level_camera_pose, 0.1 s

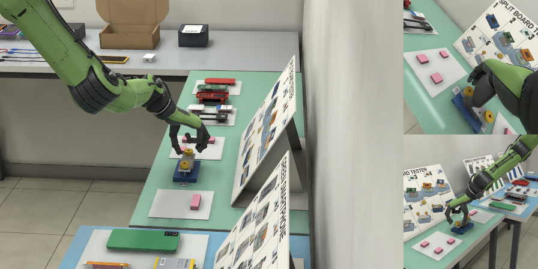R -51 812 1673, 4 100 1, 96 -4 29, 41, tips 15 19 124, 24 75 125, 6 75 126, -10 40 66. Base. Camera 869, -1 42 91, 100 2 0
R487703668504600501596496529041t500500500i500500500m500500500r500500500 B500500500

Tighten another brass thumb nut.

R487703668504600501596496529036t500504500i500497500m500495499r500500499
